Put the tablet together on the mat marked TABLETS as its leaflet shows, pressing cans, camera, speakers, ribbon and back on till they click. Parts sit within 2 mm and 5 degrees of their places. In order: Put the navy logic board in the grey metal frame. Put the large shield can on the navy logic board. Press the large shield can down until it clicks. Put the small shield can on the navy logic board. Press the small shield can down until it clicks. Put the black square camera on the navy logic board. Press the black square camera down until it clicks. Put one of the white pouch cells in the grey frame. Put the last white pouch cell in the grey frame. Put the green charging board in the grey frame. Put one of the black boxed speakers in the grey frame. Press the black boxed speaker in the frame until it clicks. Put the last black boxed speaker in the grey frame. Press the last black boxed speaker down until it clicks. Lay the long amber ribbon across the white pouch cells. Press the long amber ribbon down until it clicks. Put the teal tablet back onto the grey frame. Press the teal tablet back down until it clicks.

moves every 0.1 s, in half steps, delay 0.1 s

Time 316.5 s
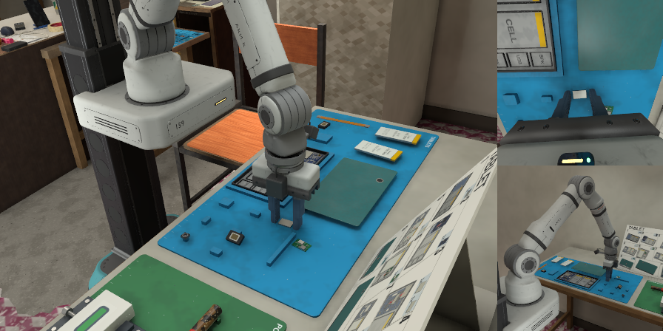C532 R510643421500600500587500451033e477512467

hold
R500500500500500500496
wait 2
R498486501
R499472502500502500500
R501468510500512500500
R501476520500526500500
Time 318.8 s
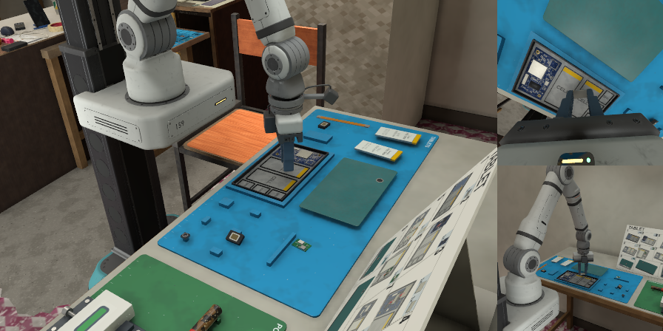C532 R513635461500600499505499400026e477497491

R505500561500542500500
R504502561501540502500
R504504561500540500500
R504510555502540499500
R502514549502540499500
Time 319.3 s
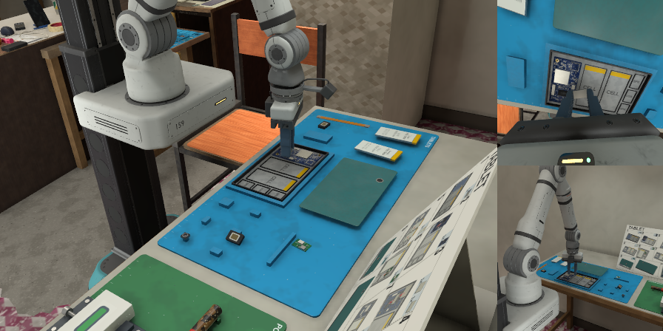C532 R514636476499600499470499405026e479495498

R503516536500536500500
R502516524500528500500
R499510513500516500500
hold
R500500500
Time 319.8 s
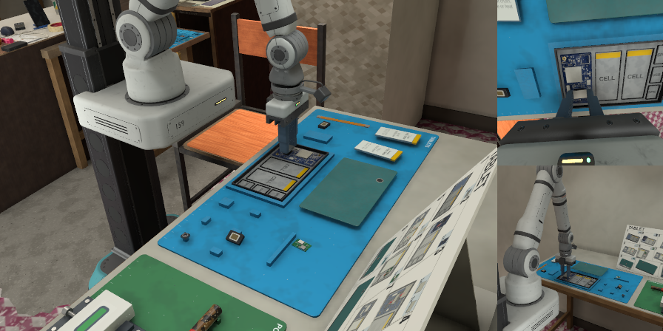C532 R515639484500600500445500416026e483496501

hold
hold
R500506500
R498512501499500498500
R498512501
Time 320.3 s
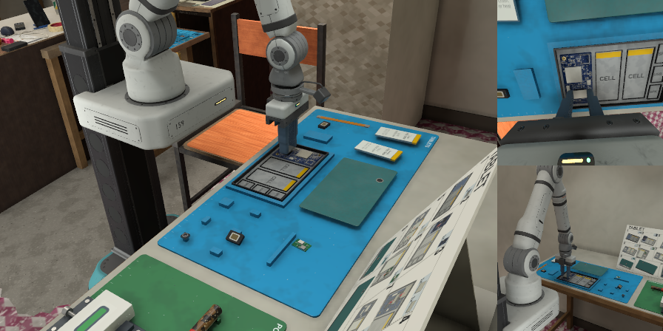C532 R515640484500600500445500416026e483496501

R500508500
hold
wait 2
R500500500500500500510
R500500500500500500505
hold
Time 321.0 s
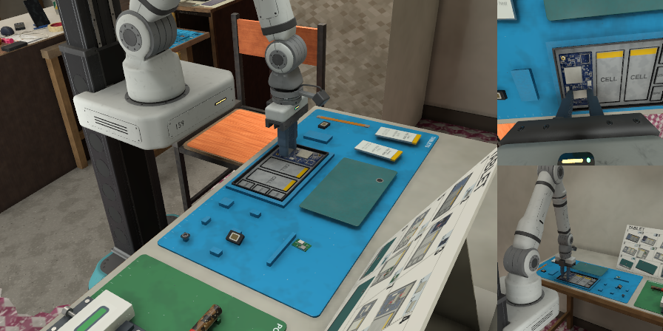C532 R515642484500600500445500416026e484497500

hold
R500498500
R500492500
R500490500
hold
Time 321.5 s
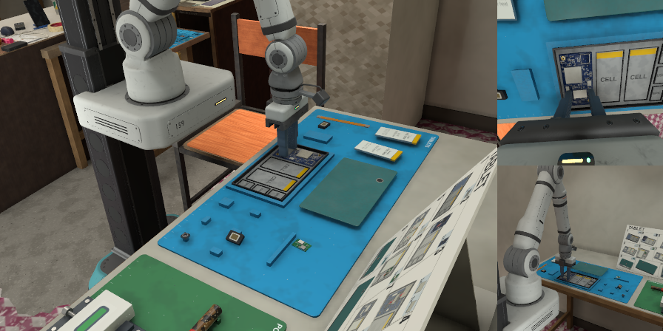C532 R515641484500600500445500416031e484497500

hold
R500500500500500500470
hold
hold
hold
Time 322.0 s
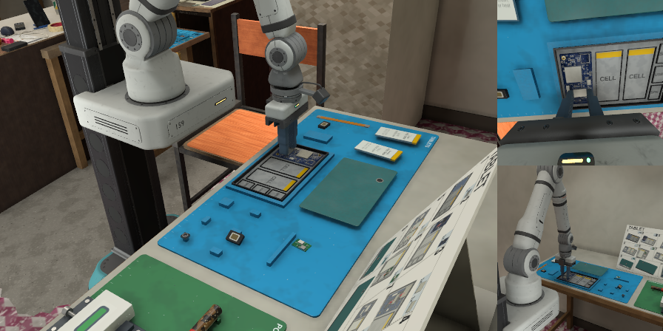C532 R515640484500600500445500416021e483496501

hold
hold
hold
R500502500
R500506500
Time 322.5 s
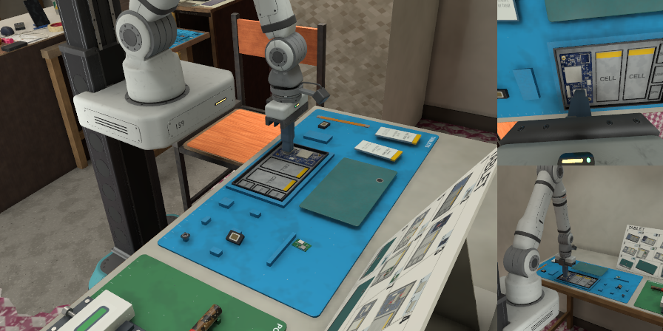C532 R515640484500600500445500416000e483496501

R500508500
R500508500
R500510500
R500514500
R500516500
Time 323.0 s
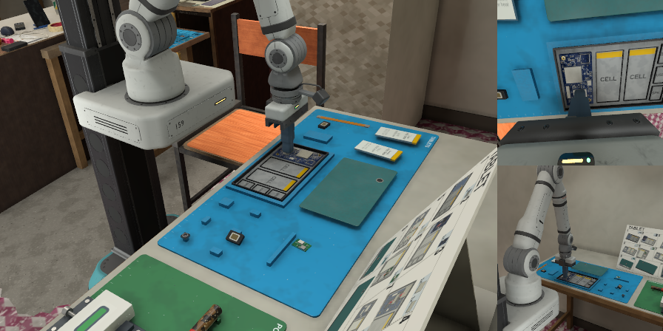C532 R515641484501600500445500416000e484497500

R500520500
hold
hold
R500498500
R499482498
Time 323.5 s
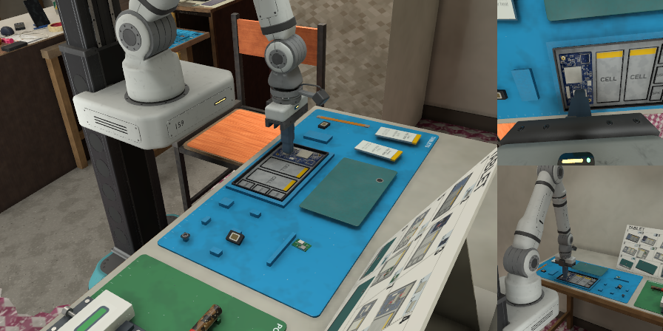C532 R515641484501600500445500416000e484497500

R490472484
R475472467500500500522
R458480443
R449486422
R437492411
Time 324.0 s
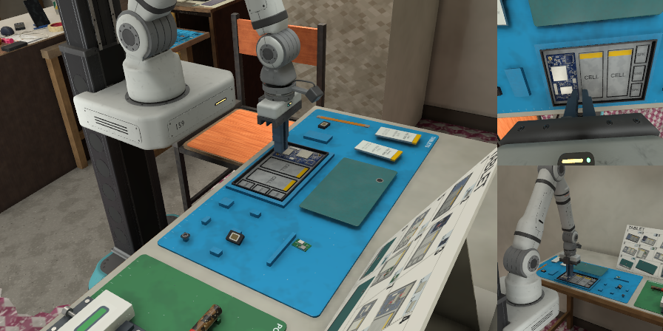C532 R509636476500600500445500416012e478494499

R434496404
R431500402
R431500400
R431500402
R433500402
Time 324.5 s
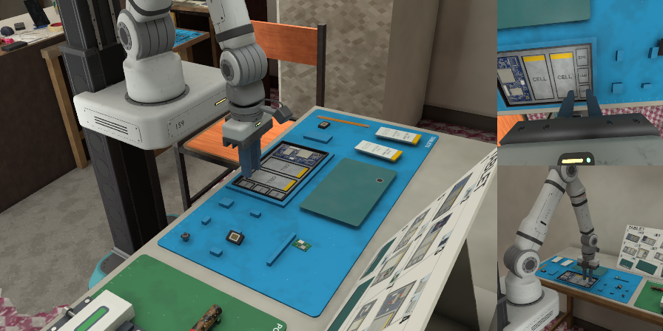C532 R492635452501600500445501416022e467494487

R433500402
R431500402
R431500402
R433502402
R439506408
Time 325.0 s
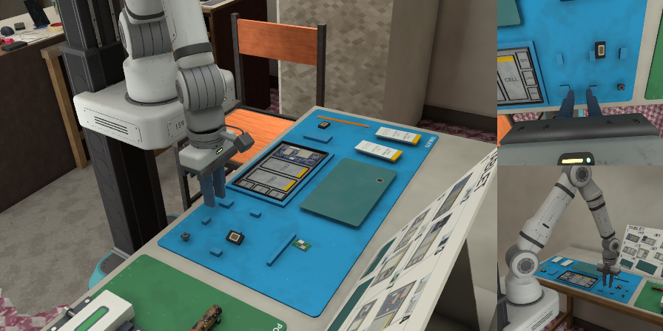C532 R475635428501600500445501416022e457498474

R444510420
R458512441
R473512461
R489508480
hold
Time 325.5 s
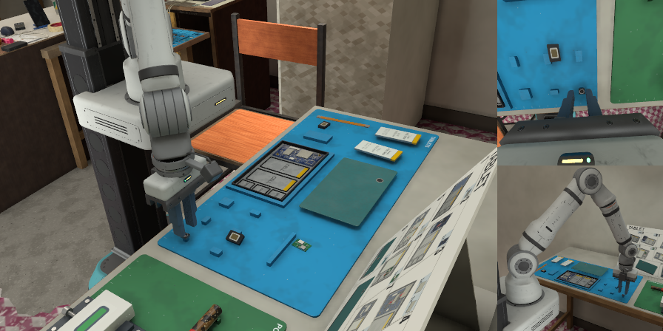C532 R464638412500600500445500416022e450504464

hold
hold
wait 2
R500504500
R500508500500498500500
R500512500
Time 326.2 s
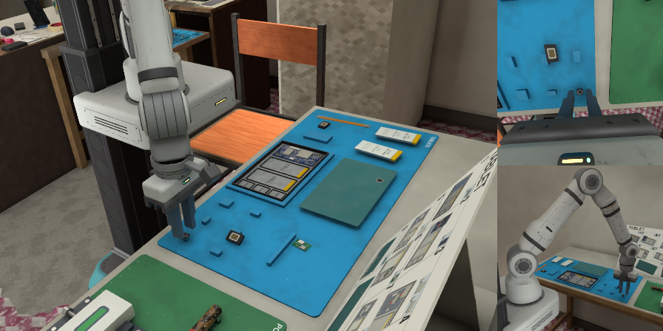C532 R464638412500600500445500416022e450504464

R500512500
R501510502
R501508502
hold
hold
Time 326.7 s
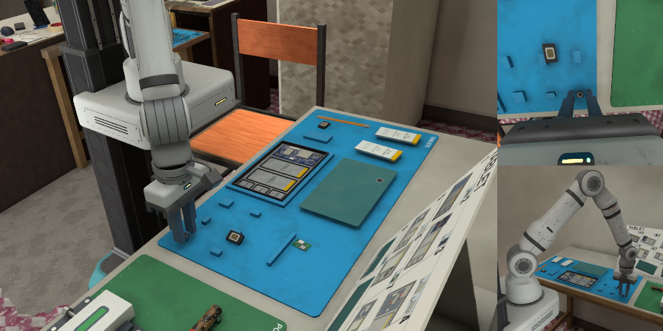C532 R464641412500600500446500416022e451506462

R500500500500500500488
hold
hold
hold
R500498500499500498497
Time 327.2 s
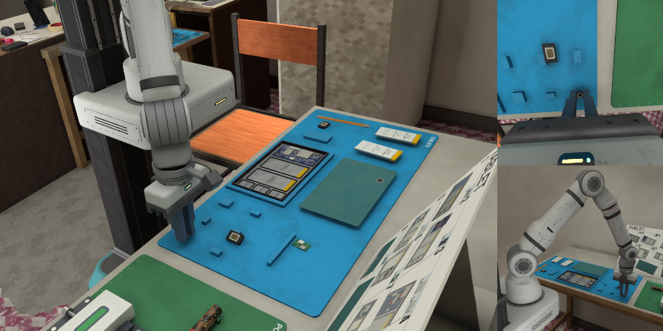C532 R464641412500600500446500416013e451506462

hold
R500498500500500500497
R500500500
hold
hold
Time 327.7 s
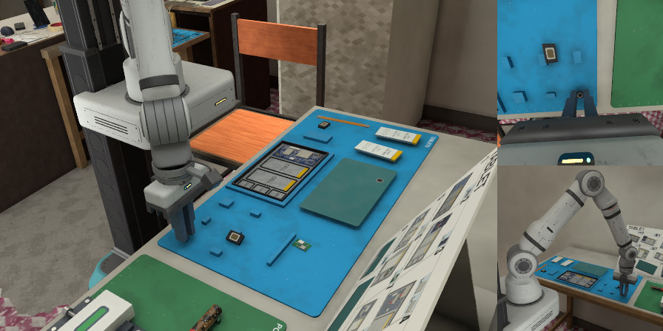C532 R464641412500600500446500416012e451506462

R500492500
R501484502
R512478513
R528478528
R549480547
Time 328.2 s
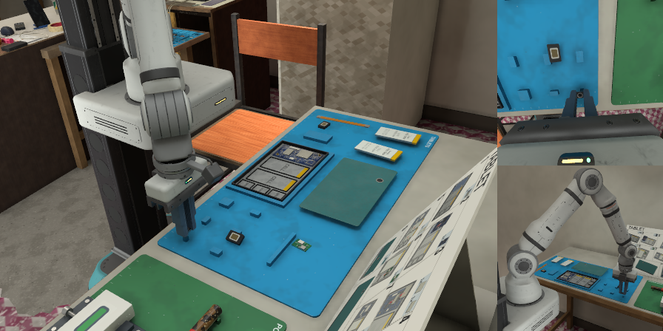C532 R466638413501600500446500416012e451504464

R566484563
R577490575
R581496580
R583500582
R583500582
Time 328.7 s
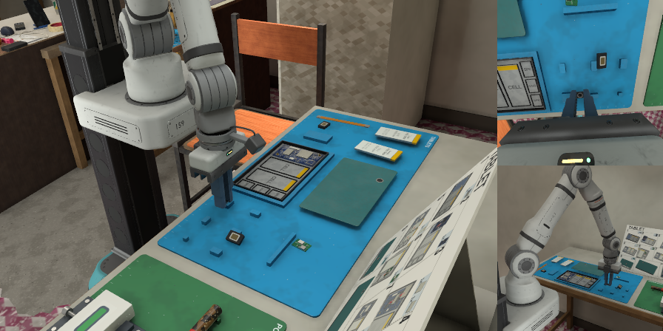C532 R483635430500600500446500416012e459499474

R583500582
R583498582
R584500584
R583500582
R583500582502502499500
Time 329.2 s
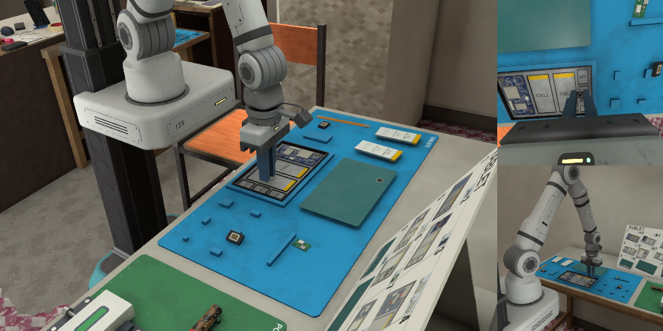C532 R504635451500600499446500416012e471497484

R581500580
R577506575
R569512567
R550518549
R533518533
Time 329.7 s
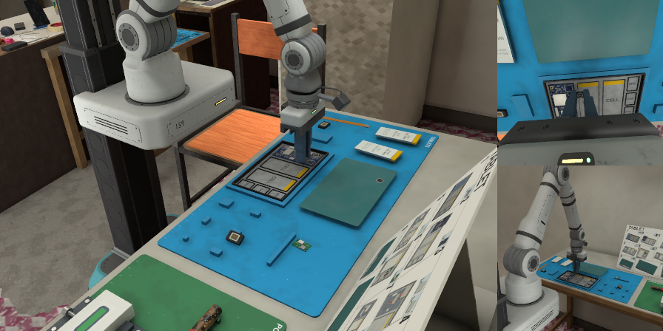C532 R523637469500600500445500416012e483498494

R516512514
hold
R500500500
hold
hold
R500506500
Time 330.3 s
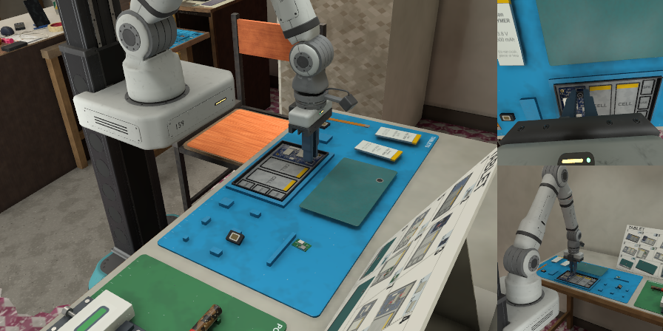C532 R526639472500600500445500416012e487500496

R500512500
R500514500
R500508500
hold
hold
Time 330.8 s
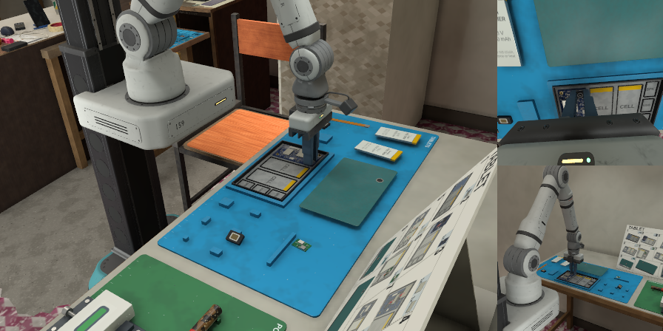C532 R526641472500600500445500416012e488502495

R500500500499500498504
hold
R498500501500500500500
R500494500
R500490500
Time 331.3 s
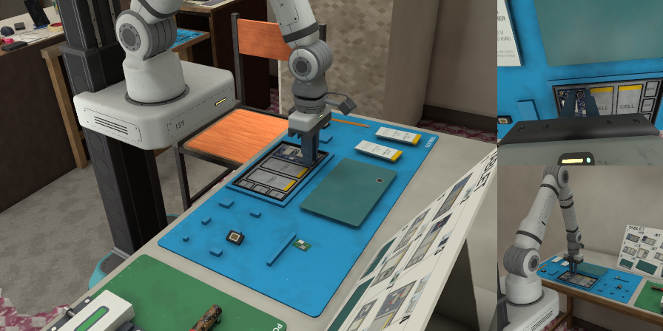C532 R526641472501600500445501416016e488501495

R500490500
R499496498
hold
hold
hold
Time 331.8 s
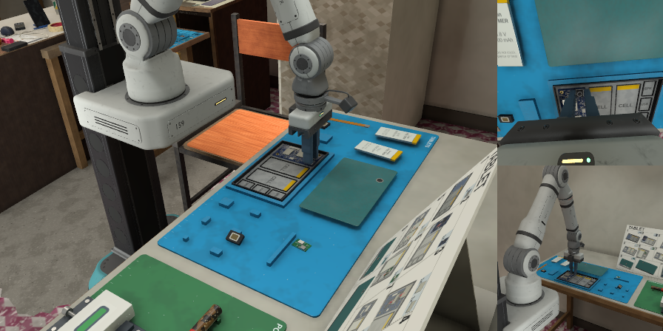C532 R526640472501600500445501416016e487501495

R500500500500500500484
hold
hold
hold
hold
hold
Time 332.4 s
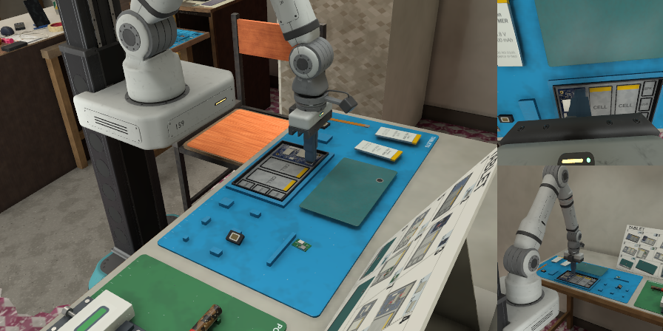C532 R527640472501600500445501416000e487501495

hold
R500504500
R500508500
R500510500
R499508502
R499510502
R499512502
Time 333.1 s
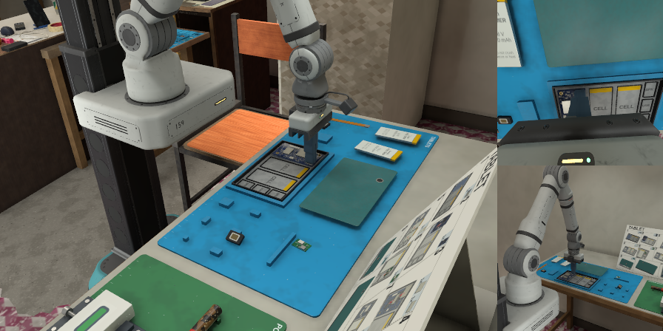C532 R527641472501600500445501416000e488501495

hold
hold
R499506502
R499502502
R499500502
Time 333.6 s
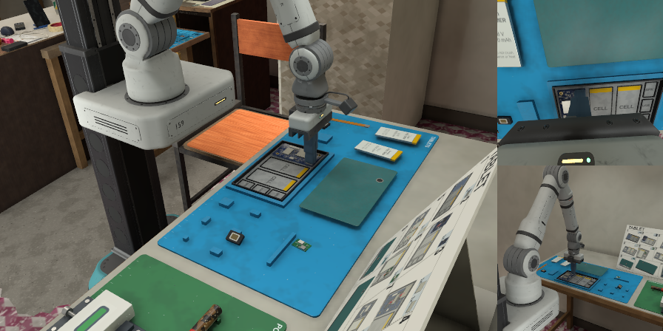C532 R527641472501600500445500416000e488501495

R499496502500500500540
R500490500500500500540
R502482501500500500540
R516478506500500500540
R533476516500498500535
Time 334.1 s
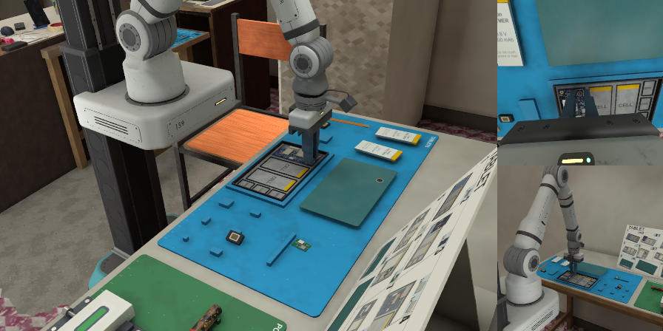C532 R527639472501600500445500416019e487500496

R559482528
R578488538
R592496544500498500500
R597498547
R597500547
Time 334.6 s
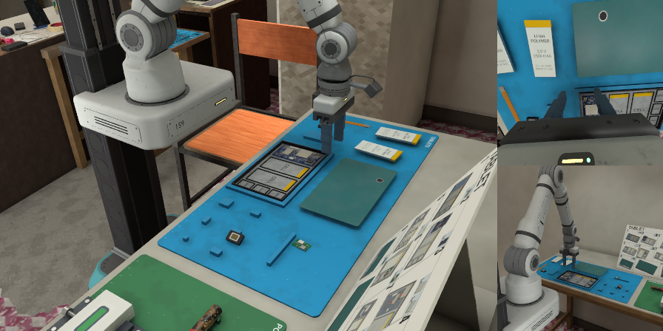C532 R542635479500600500446500416054e492502501

R599500547502498499500
R599500547
R597500547500498500500
R590502545499498498500
R580506539
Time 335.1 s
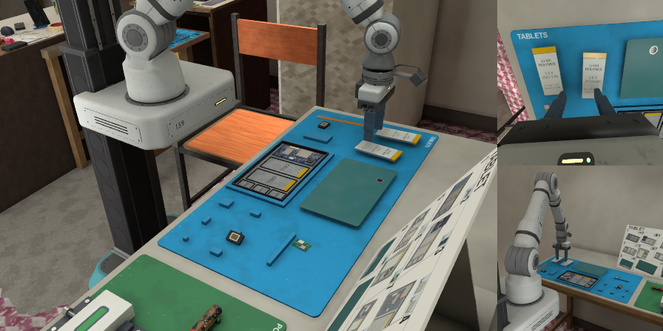C532 R567635491500600500448500415054e504511508

R561510528501498498500
R540512519500498500500
R519508510
hold
hold
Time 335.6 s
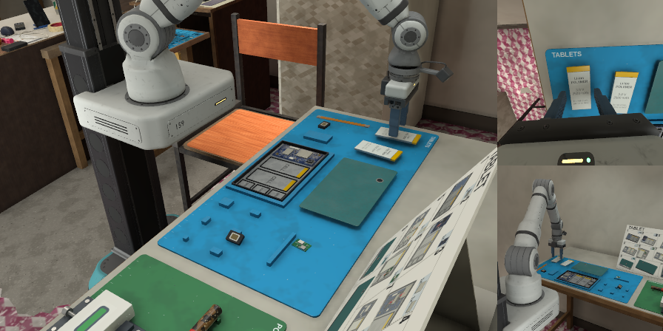C532 R580638497500600500449500414054e512518511

hold
R500500500
hold
R501504498
R503506495
R501510498
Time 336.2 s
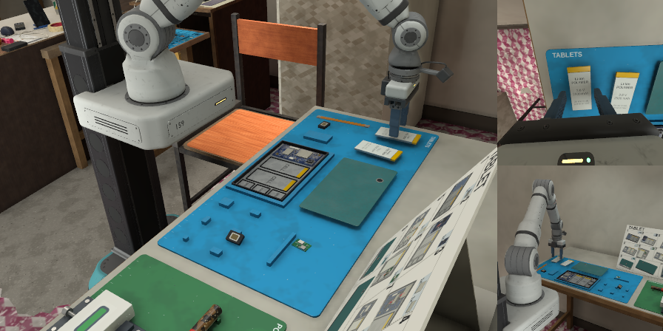C532 R581638497500600500449500414054e512518511

R500512500
R500512500
R500508500
hold
hold
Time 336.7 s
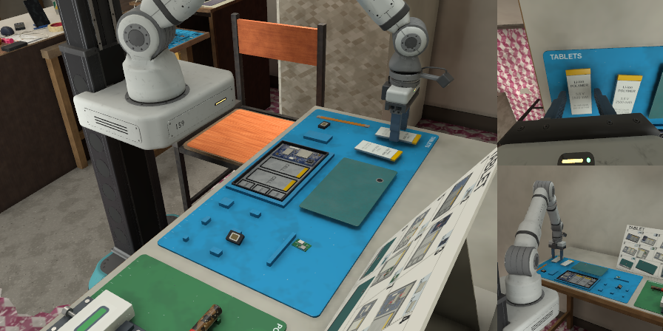C532 R581641496500600500449500414054e513520510

R500498500499502498487
hold
R500500500500500500500
hold
hold
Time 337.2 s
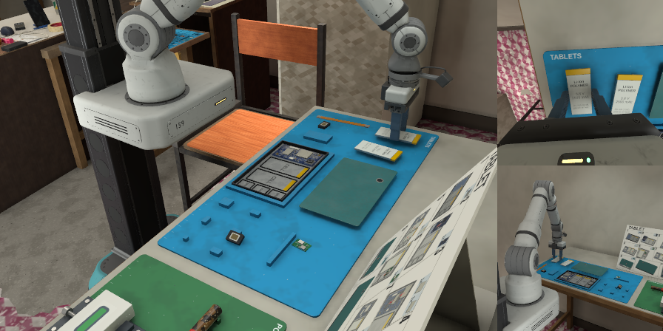C532 R581640497501600500448500414044e513520511

R500500500500500500496
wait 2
R500492500
R498484499
R483478492
R463480485
